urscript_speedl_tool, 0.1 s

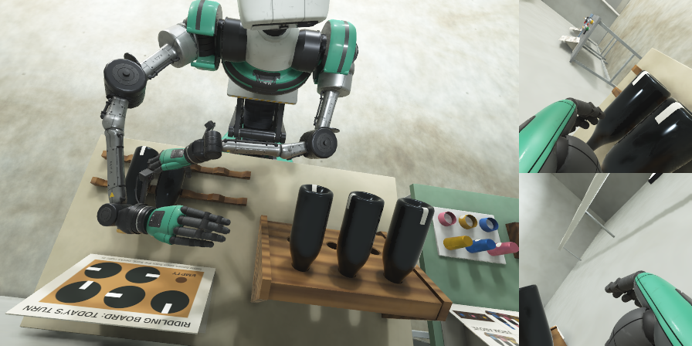R -41 562 109, 92 36 -17, 35 -93 -9, 96, tips 15 -11 123, 21 104 125, 4 105 126, -13 105 122, -27 100 104. L -215 802 336, -24 95 -21, 97 22 -11, 96, tips 15 10 123, 21 -105 124, 4 -105 125, -13 -106 121, -27 -102 103. Base. Camera 950, 9 92 39, 100 -10 0

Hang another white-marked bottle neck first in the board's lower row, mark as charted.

speedl(in_tool([0.000, 0.000, 0.000, 0.00, 0.00, 0.00]), a=5) # right
rq_move(0) # right
set_thumb([0.000, 0.000, 0.000]) # right
set_index([0.000, 0.000, 0.000]) # right
set_middle([0.000, 0.000, 0.000]) # right
set_ring([0.000, 0.000, 0.000]) # right
set_little([0.000, 0.000, 0.000]) # right
speedl(in_tool([-0.016, 0.001, 0.022, -0.08, -0.03, 0.01]), a=5) # left
rq_move(0) # left
set_thumb([0.000, 0.000, 0.000]) # left
set_index([0.000, 0.000, 0.000]) # left
set_middle([0.000, 0.000, 0.000]) # left
set_ring([0.000, 0.000, 0.000]) # left
set_little([0.000, 0.000, 0.000]) # left
set_base([0.000, 0.000, 0.00])
